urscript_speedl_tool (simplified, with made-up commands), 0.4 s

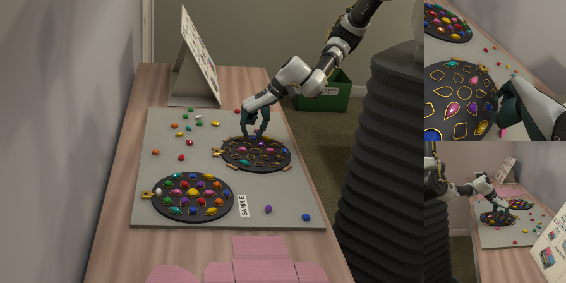R 166 663 1265, 0 100 -1, -100 0 -5, 13, tips 15 27 124, 15 67 125, 7 43 74, -9 40 66, -21 39 59. Base. Camera 1510, 3 49 87, 100 -6 0

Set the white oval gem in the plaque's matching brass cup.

speedl(in_tool([-0.147, 0.157, -0.021, 0.00, 0.00, 0.81]), a=5)
rq_move(221)
set_thumb([0.000, 0.000, 0.000])
set_index([0.000, 0.000, 0.000])
set_middle([0.000, 0.000, 0.000])
set_ring([0.000, 0.000, 0.000])
set_little([0.000, 0.000, 0.000])
set_base([0.000, 0.000, 0.000])
